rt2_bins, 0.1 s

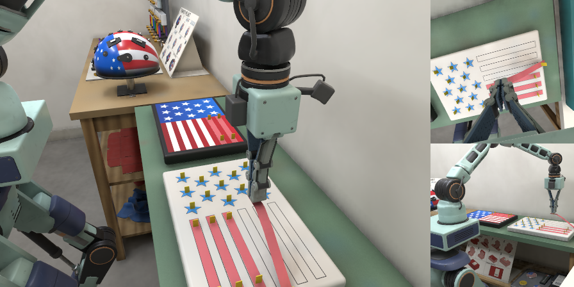R 500 -320 130, 0 0 -100, 1 -100 0, 0. Base. Camera 331 -677 442, 23 84 -50, 96 -27 -1

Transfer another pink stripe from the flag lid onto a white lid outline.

0 128 135 118 128 128 128 255 128 128 128
